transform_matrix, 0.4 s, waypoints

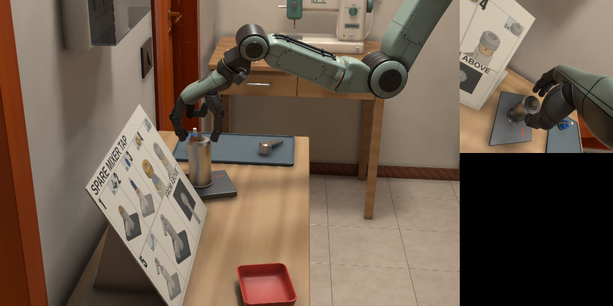R 604 354 152, 0 0 -100, 97 25 0, 57, tips 20 20 148, 30 96 150, 8 96 149, -13 49 79. Base. Camera -116 1730 790, 38 -83 -41, -91 -42 0
matrix: -0.255 0.967 0.001 0.604 0.967 0.255 0.001 0.354 0.000 0.001 -1.000 0.152; gripper: 0.057; thumb: 0.020 0.020 0.148; index: 0.030 0.096 0.150; middle: 0.008 0.096 0.149; ring: -0.013 0.049 0.079
base: 0.000 0.000 0.000

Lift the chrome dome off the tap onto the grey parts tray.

matrix: -0.253 0.967 0.005 0.604 0.967 0.253 0.001 0.355 0.000 0.006 -1.000 0.130; gripper: 0.061; thumb: 0.020 0.016 0.148; middle: 0.008 0.097 0.149; ring: -0.013 0.048 0.079
base: 0.001 0.000 0.000
